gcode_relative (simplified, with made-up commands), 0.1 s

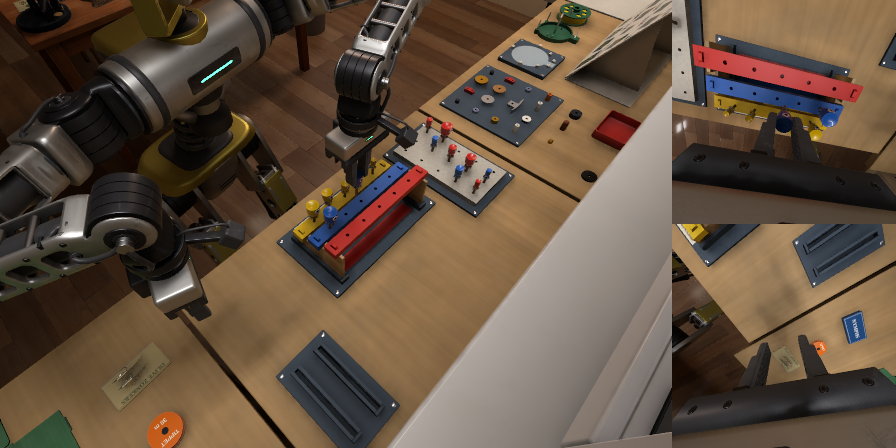R 340 -300 1023, 0 0 -100, 90 -44 0, 40. L 378 49 986, 0 1 -100, -15 -99 -1, 21. Base. Camera 635 -351 1527, -34 44 -83, 81 59 -2

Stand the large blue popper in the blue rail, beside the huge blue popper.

T2 G91 G1 X-0.8 Y-7.6 Z-6.2 A0.0 B0.0 C0.0 S13.6
